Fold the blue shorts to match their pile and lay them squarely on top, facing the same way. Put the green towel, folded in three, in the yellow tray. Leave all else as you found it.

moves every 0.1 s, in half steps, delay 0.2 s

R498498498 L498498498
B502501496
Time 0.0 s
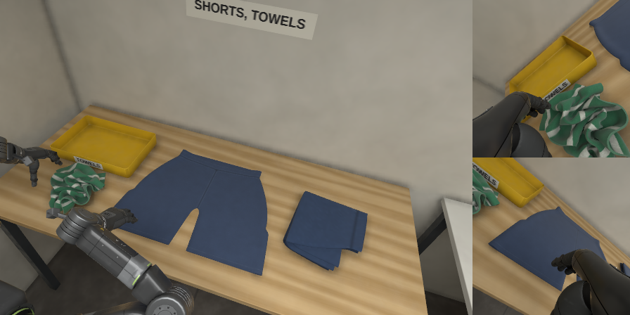C544 R422715381500600500534500594096t515488623i521606624m504606625r487607622l472604602e476691316 L344716442500600500466500406096t515512623i521394624m504394625r487393622l472396602e262698416

B508504486
B517507471
B525511457
B532513445
B537515435
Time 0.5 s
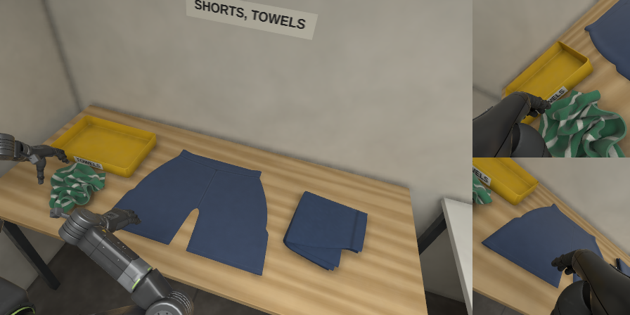C544 R425715381500600500539500592096t515488623i521606624m504606625r487607622l472604602e476691314 L351716446500600500461500408096t515512623i521394624m504394625r487393622l472396602e266698422

B541517429
B544518425
B544517424
B543516427
B539515433
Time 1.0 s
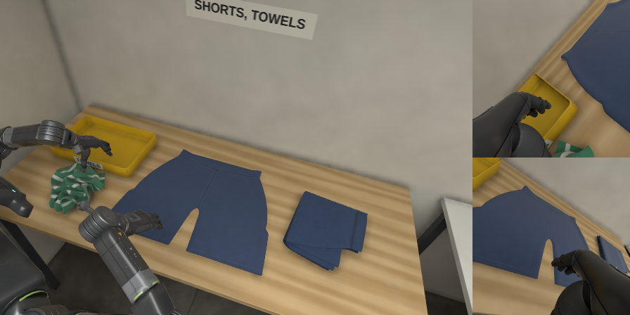C544 R445715379500600500563500578096t515488623i521606624m504606625r487607622l472604602e475691299 L391717463500600500437500422096t515512623i521394624m504394625r487393622l472396602e306698464

B534514441
B527512452
B520509465
B512505479
hold
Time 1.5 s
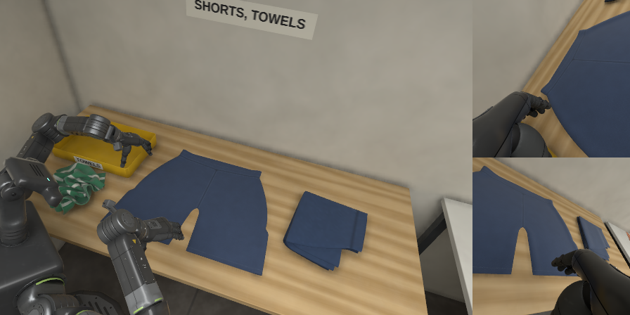C544 R458716374500600500576500564096t515488623i521606624m504606625r487607622l472604602e473691291 L421717467500600500424500435096t515512623i521394624m504394625r487393622l472396602e334698483

hold
hold
hold
hold
hold
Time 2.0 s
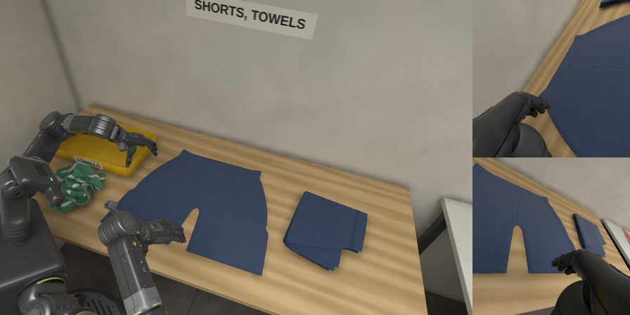C544 R459715373500600500578500563096t515488623i521606624m504606625r487607622l472604602e472691289 L424716466500600500422500437096t515512623i521394624m504394625r487393622l472396602e341698486

hold
hold
R483498513500494500500t500501500i500499500m500499500r500499500l500499500 L508498512500494500500t500499500i500501500m500501500r500501500l500501500
R466500530500488500500t500502501i500498501m500497500r500498500l500498501 L520500526500490500500t500498501i500502501m500503500r500503500l500502501
R453502544500484500500t500507502i500496501m500496500r500498500 L530502538500486500500t500493502i500504501m500504500
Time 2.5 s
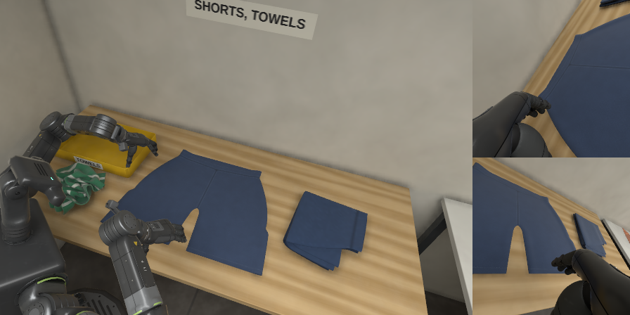C544 R458715374500600500577500564096t515488623i521605624m504606625r487606622l472604603e473691290 L425716467500600500423500436096t515512623i521395624m504394625r487393622l472396602e341698486

R446504549500484500500t500503501i500497501r500497500l500497502 L535502543500482500500t500497501i500503501m500502500r500502500
R439506554500480500500l500498501 L539504546500480498500m500502500r500502500l500502501
R434508559500478500500t500501500i500498500m500497500r500498500l500501500e505472576 L540506550502480498500t500498500i500503500m500503500r500503500l500499500
R432512563500478500500t500503501i500498501m500499500r500497500l500499501 L541508552502480498500t500497501i500502501m500501500r500504500l500503502
R429514564502478500500t500511502i500495501m500497500r500495500l500499501 L541512552502478500500t500488502i500506501m500503500r500505500l500504502
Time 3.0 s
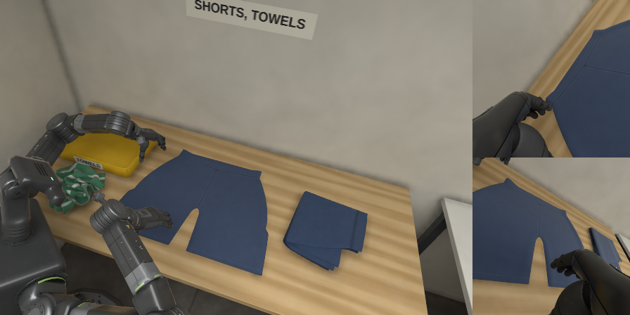C544 R445717388500600499565501576093t515493624i521601626m504602625r488602622l472599605e475684307 L435718479500600500434500425093t515507625i521400626m504399625r488398622l472398603e349699485

R428520562502478500500t500502500i500498500m500499500 L541516552500478500500t500497500i500503500m500504500l500501501e537498488
R430522561502478500500t500508501i500496500m500497500r500496500l500497502 L542518550500480498500t500492501i500504500m500503500r500503500l500503501
R430524559502480500500t500495498i500502499r500498500 L538518548502482498500t500506498i500491498m500502500r500502500l500499499
R431526557500480500500t500499499i500498499m500495500r500496500l500497501e482494586 L535522545502482498500t500501499i500496498m500505500r500505500l500502501
R434528553500482500500t500499499i500497499m500495500l500498501 L531522540502484498500i500501498m500505500l501504502
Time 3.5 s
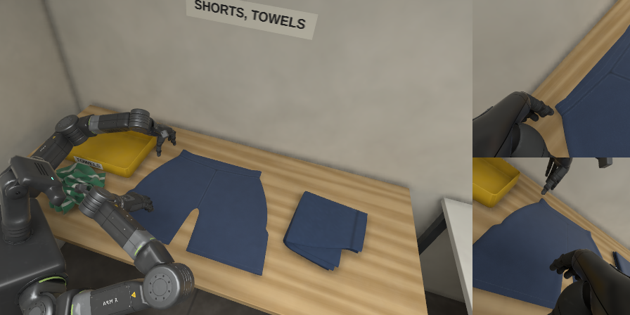C544 R427723405500600500549500587082t515501626i521596626m504598625r488596622l472596606e474681331 L446723492500600500449500414079t515499626i521406628m504403625r488404622l472402605e359699482

R436528549502484500500t500503500i500496500m500495500r500496500l500498501 L528524538500486498500t500497499m500505500r500504500l501506503
R441530544502486500500t500503500i500496500m500496500l500498501 L525528533500488500500t500497500i500503498m500503500
R444532541502486500500t500503500i500496500m500496500r500497500l500497501 L523534529502488500500t500496500i500500499m500503500r500502500l500503501
R451536536502488500500t500503500 L520538524502490498500i500503500r500502500l500502501
R456538531502492500500t500503500i500497500r500497500l500498501 L516540521502492498500t500492500m500502500r500502500l500502501
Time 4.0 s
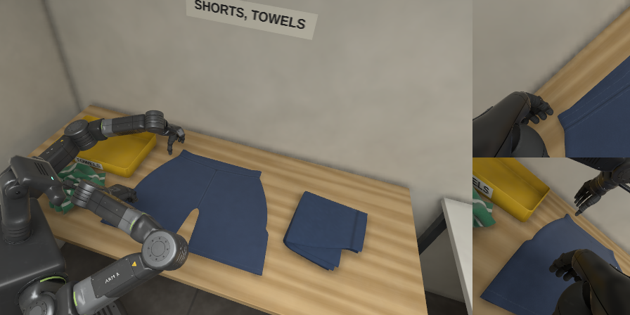C544 R412730417500600500537500593075t515501625i521591625m504591625r488592622l472593608e469680348 L453729502500600499459499409074t515498624i521409626m504409625r488409621l473407608e365701479

R461536523500492500500t500515500i500492500m500496500r500498500e482514543 L513538519500494500500t500499500i500501500m500502500
R468534519500494500500t500502500i500498500m500498500r500498500l500498501e486512534 L510536512500496500500t500498500i500501500r500502500
R475530516502496500500t500503500i500498500m500497500 L507532507500496500500t500492500i500505500m500504500l500501500
R477524512502496500500t500495499i500503500m500501500 L505524507t500501500i500499500m499500500
R487514506m500501500 L501514504t500503500i501500500m499500500
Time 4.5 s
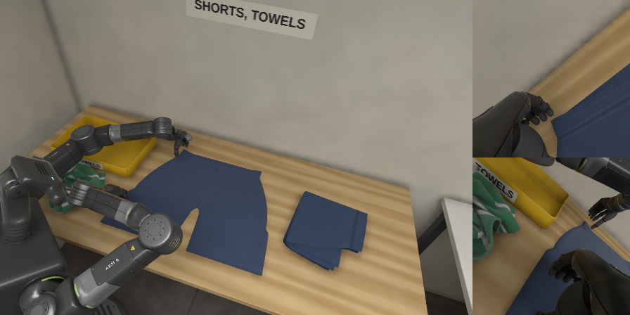C544 R402740425500600500530500595061t515510625i521585625m504587625r488588622l472590609e463684361 L457740507500600500465500406066t515493625i521411626m504412625r488412621l473410609e370706477

Rm500501500 L500504498m500499500
Rt500499500 Li500501500
hold
hold
hold
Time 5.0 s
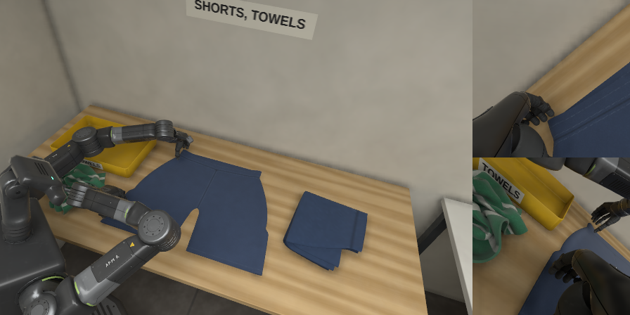C544 R400743426500600500529500596066t515506624i521587625m504588625r488588622l472590609e462686365 L458743508500600500466500406066t515494625i521412626m504413625r488412621l473410609e371708477

R501496496 L500496498
L501494496
hold
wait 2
R498504498 L499502496
R498510498 L499510496
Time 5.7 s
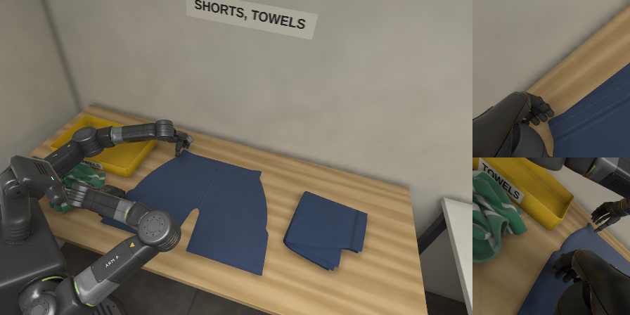C544 R400743426500600500529500596066t515506624i521587625m504588625r488588622l472590609e462685365 L458743508500600500466500406066t515494625i521412626m504413625r488412621l473410609e371708477

R500516498 L497516495
R502520500 L497520495e498506502
R500522500 L497520495
R498520500 L499520496
R500518498 L499518494
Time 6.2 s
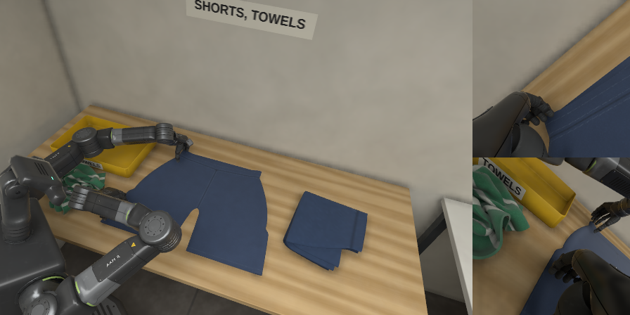C544 R400747426500600500529500596066t515506624i521587625m504588625r488588622l472590609e462688366 L457747507500600500466500406066t515494625i521412626m504413625r488412621l473410609e370709478

R500514498 L499514494
R500508498
hold
Lt500498500m500501500r500504500l500504500
L500500498t500493500i500503500m500502500r500505500l500505500
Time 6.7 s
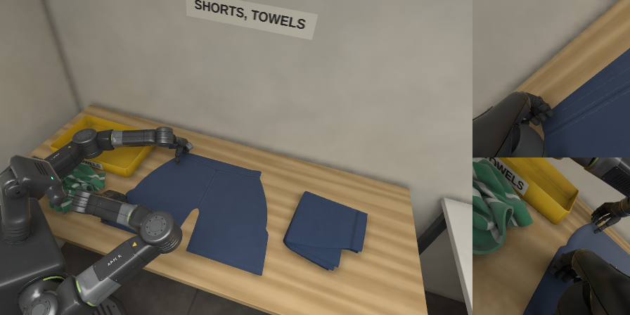C544 R400751427500600500529500596066t515506624i521587625m504588625r488588622l472590609e462690367 L457750507500600500466500406066t515494625i521412626m504412625r488412621l473410609e369711478

Lt500488500i500505500m500504500
R500502498 L498502498i500505500m500504500r500503500l500502500
R500504498 L498504498t500495499i500505500m500505500r500504500l500503500
Li500505499m500505500r500506500l500506500
R500504498 Li500504500r500505500
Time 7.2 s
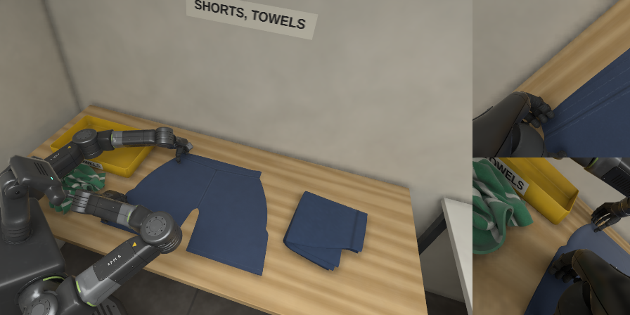C544 R400751427500600500529500596066t515506624i521587625m504588625r488588622l472590609e462690367 L457751507500600500466500406052t515483625i521416626m504416625r488419621l473417609e369711478

L498504498500500500500i500503500m500504500r500505500l500504500
Lt500501500l500503500
hold
Rt500503500i500497500m500497500r500497500l500499500 Lt500499500i500503500m500502500
Rt500508500i500496500m500498500r500494500l500494500 L499504496t500494500i500505500m500503500
Rt501516499i500492500m500496500 Lt500493500i500506500m500504500r500501500l500501500
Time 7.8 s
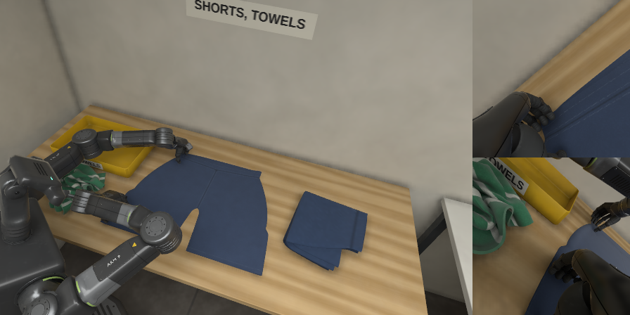C544 R400751427500600500529500596067t515506624i521587625m504587625r488588622l472589609e463690367 L457751507501600501466501406048t515483624i521419625m504421625r488425622l473424609e369711478

Rt501522499i500490500m500494500r500496500l500496500 Lr500502500l500502500
Rt501521498i500489500m500492500r500496500l500497500 Li500505499m500504500r500503500l500503500
Rt501512498i500492499m500491499r500493500l500494500 Lr500504500l500503500
Rt501504499i500495499m500492500r500493500l500494500 Lt500497499i500504500m500503500l500503500
Rt500497501i500499500m500496500r500497500l500497500 Lt500496499m500503500
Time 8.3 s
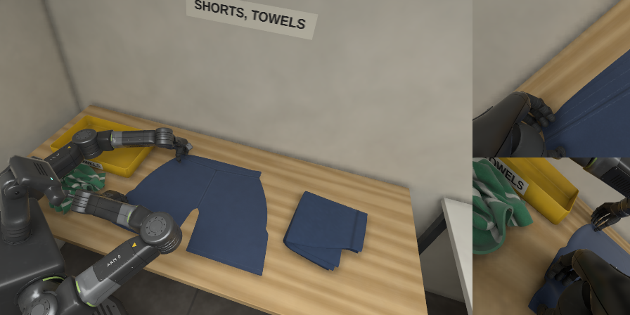C544 R400751427500600500529500596040t515525623i521577625m504583625r488581622l472582609e463691367 L457751507501600501466501406039t515478624i521424625m504424625r488428622l473426609e369711478

Rt499490502i500503501m500499501r500502500l500502500 Lr500501500
Rt499486502i500506501m500501501r500505500l500505500 Lt500499500r500502500l500502500
Rt500486501i500506500 Lt500501501
Rt500488501i500505500m500501500
Rt500490501i500504500r500501500 Lt500501500
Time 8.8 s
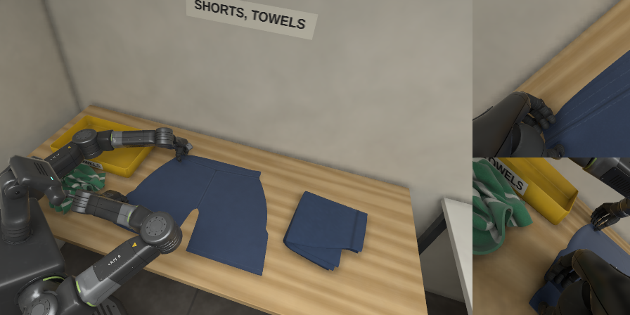C544 R400751427500600501529499596042t515521624i521577626m504579625r488578622l472581609e463690367 L457751507501600501466501406033t515476623i521426625m504428625r488432622l472429609e369711478

Lt500501500r500501500l500501500
Rt500499500i500498500m500498500r500498500l500498500
Rt501509499i500496500r500495500l500495500 Lr499499500l500499500
Rt502520497i500490499m500496499 Lt500502500r499496500l500496500
Rt502530494i500486498m501493499 Lm500500501r500495500l500495500
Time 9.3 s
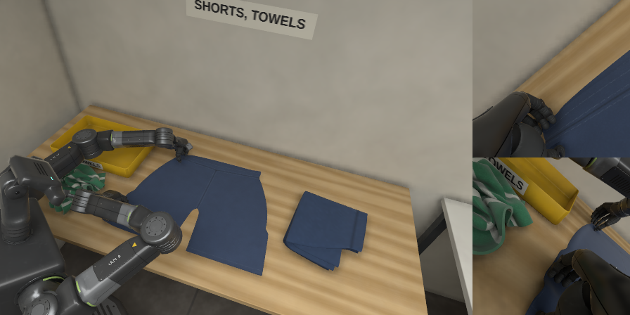C544 R400751427500600500529500596052t515513624i521580626m504579625r488579622l472580609e462690367 L457751507501600501466501406034t515477624i521427625m504428625r488433621l472431609e369711478

R498504498t502526493i500486497m501491498r500497500l501497500 Lt500500501i500502500m500501500r500498500l500498500
Rt501513496i500490498m500492499r500494500l501494500 Lt500496500m500500501r500502500l500503500
Rt500499501i500496500m500494500r500493500l500493500 Lt501486497i500506499m500502499r500503500
Rt499492504i500500501r500494500l500494500 Lt502478494i500511498m500505499r500503500l500503500
Rt499492504i500502501m500497501r500496500 Lt502479494i500512498m500506499r500502500l500502500
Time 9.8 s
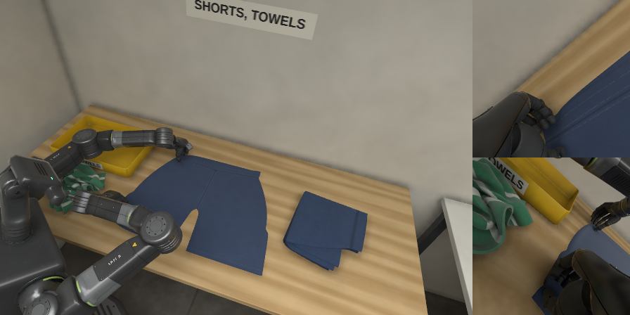C544 R400751427501600501529499596010t517543618i521564623m504571624r488571622l473573609e462691367 L457751507501600501466501406034t515477624i521427625m504428625r487430621l472429609e369711478

Rt499492503i500503501m500499501r500499500l500499500 Lt501485495i500510498m500506499r500503500l500503500
Rt499489502i500506501m500501501r500504500l500504500 Lt500495499m500504500r500504500l500504500
Rt499487502i500507501m500503501r500506500l500506500 Lt499503502i500501500r500504500l500504500
Rt500488502 Lt499507503i500500501m500501501r500504500l500503500
Rt500490501i500505501 Lt499508503i500499501m500500501r500503500l500503500
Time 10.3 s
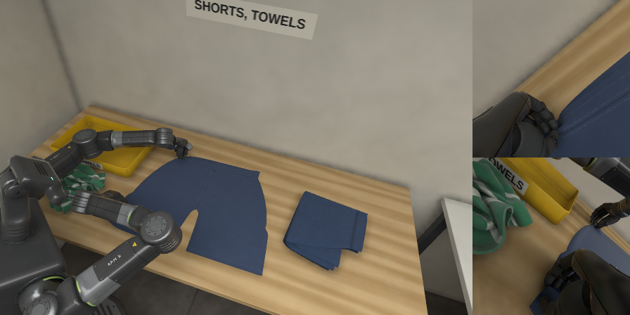C544 R400751427501600501529499596026t515529623i521569625m504570625r488570622l472572609e462690367 L457751507501600501466501406003t516455619i521439623m504436624r487436622l472434609e369711478

Rt500496501i500500501m500499501r500499500l500498500 Lt499506503i500499501
Rt500504500i500499500m500499500r500495500l500495500 Lt500506502i500498501r500499500l501500500
Rt501512498i500496499m500498499 Lt500508502i500497501m500498501r500496500l500496500
Rt501517496i500493498m500497499l500497500 Lt500509502i500496501r500495500l500494500
Rt501512497i500495499r500498500 Lt500508501i500495501m500498501
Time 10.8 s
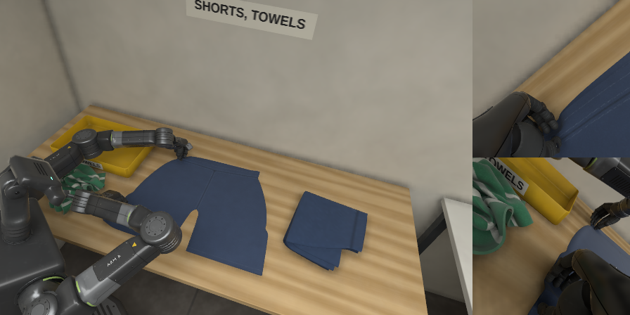C544 R400751427500600500529499596031t515525624i521570625m504571625r488569622l472571609e462690367 L457751507501600501466501406012t515464623i521438624m504436624r487438622l473436609e369711478

Rt500503500i500498500l500498500 Lt500507501m500497501
Rt500497502i500501501r500498500l500498500 Li501495501
Rt500501500i500498500m500497500l500498500 Lt500498500i500499500m500499500r500505500l500505500
Rr500498500l500498500 Lt500492499i500502500m500501500r500506500l500506500
Rt500501500i500499500r500498500l500498500 Lt501486497i500506499m500503500
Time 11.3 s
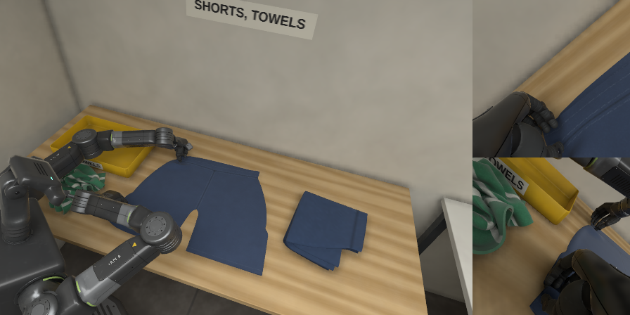C544 R400751427501600501529499596016t516536622i521565624m504569624r488565622l472567610e462691367 L457751507501600500466501406022t515472624i521435625m504435625r487434622l472431609e369711478

Rt500497501i500501500 Lt501485495i500507498m500503499
Rt500502500i500498500m501497500r500499500l500499500 Lt502483493i500509497m500505498r500502500l500502500
Rt501509497i500495499m501496500 Lt501490496m500504499
Rt502519492i500489497m500493499r500499500l500499500 Lt502485494i499510497m500505499
Rt503523488i500486495m500491497r500498500l500498500 Lt502483492i499511496m500504499l500501500
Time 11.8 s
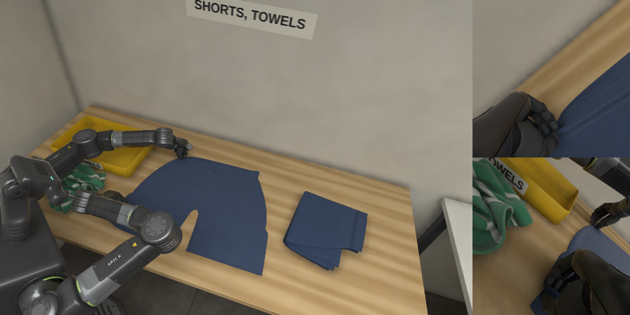C544 R400751427501600501529499596010t516540622i521562624m504566624r488563622l472565610e462691367 L457751507501600500466501406001t516456620i521441623m504440623r487441622l472438609e369711478

Rt503522488i499485495m500490497r500498500 Lt503477487i499516494m500506498r500501500l500502500
Rt503522488i499484494r500498500l500498500 Lt503478488m500506498r500502500
Rt503522488m501493498r500498500 Lt504476486i500518493m501507498
Rt504523487i500482493m501492497r500498500l500498500 Lt504475486i500519493r500502500l500502500
Rr500498500l501498500 Lt504474486m501507498
Rt503524487i499481493m500491497r500498500 Lt504473485m500508497r500502500
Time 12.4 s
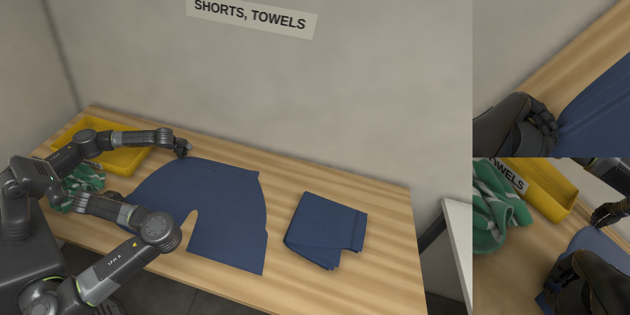C544 R400751427500600501529499596000t517547620i521561624m504561624r488560622l472561610e462691367 L457751507501600500466501406000t516455621i521441624m505442623r487443622l472441609e369711478

Rl500498500 Li499520492l501502500
Rt503524486r500498500 Lt504472484i499521492m500509497r500502500
Ri500480492m501490496r500498500
Rt504525485l500499500 Lr500502500l500501500
Rr500498499 Lt502472484i495522491m500507497l500502500
Rm500490496
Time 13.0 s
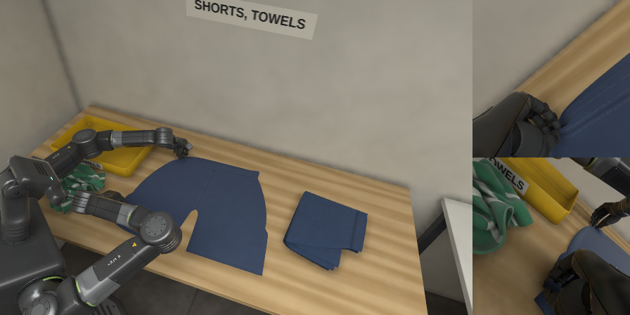C544 R400751427501600501529499596000t517547620i522561625m504561624r488558622l472559610e462691367 L457751507501600500466501406000t518454621i525441625m504445624r487446622l473444609e369711478

Lm500508497r500501500
Lt502471483l500501500
Lr500501500
Li494522490
R499496496i497479492 L500500498m501508496r500501500l500501500
R499486496 L498494498t504471483i497524490
R502472498l500499500 L498486498
R502462498t502526485m500490496r500498500 L500478498
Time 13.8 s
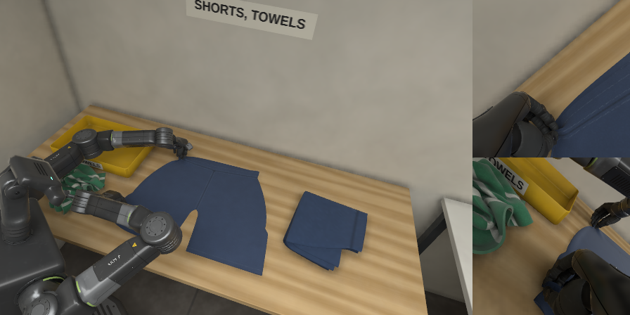C544 R400751427500600500529499596000t518547620i523561625m504560624r488557622l472558610e463691367 L458750507501600500466501406000t515454621i517440625m503446624r487448622l473446609e369711478

R505456497e505478483 L503472496t503470482i501525489
R509452496e506476479 L505470497r500501500
R513448496t503527484i497478491r500498500l500499500e504474476 L505472497
R515444497 L507470497l500501500
R517440495m501490496 L507470495
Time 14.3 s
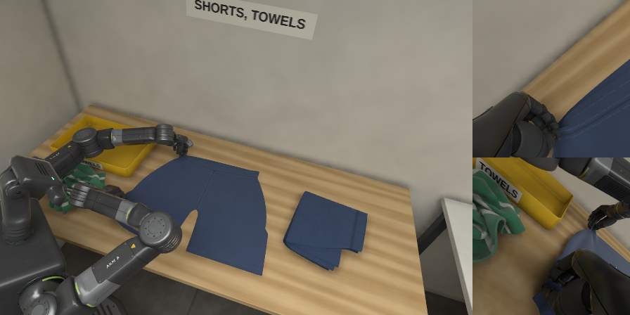C544 R401742427500600500529500596000t518547620i522561625m503560625r488557622l472558609e463686364 L458746507500600500466500406000t519454622i521440626m504449623r487449622l472447609e370709477

R521438494 L509472494
R530436491500502500500 L511472496504502499500
R536434490500504500500 L511472496
R541436487500506500500 L511472494507504497500
R545436486500506500500 L514474492509506497500
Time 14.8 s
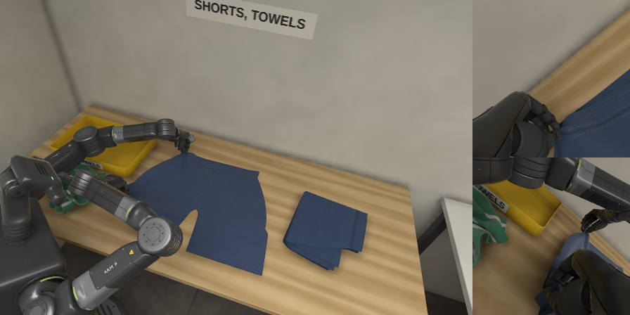C544 R407726426500600500529499596000t515548620i517562625m503559625r488556622l472557609e464680356 L460739506501600501465501406000t519454622i522440626m504449623r487450622l472448609e373705475

R550436485500506500500e512486455 L513478494509506496500
R552438483500506500500e510486455 L515480495509506496500
R550444485500506500500e509490461 L513482496509506496500
R547450486498506500500 L513482494509506497500
R543456487498506500500 L511484496509506497500
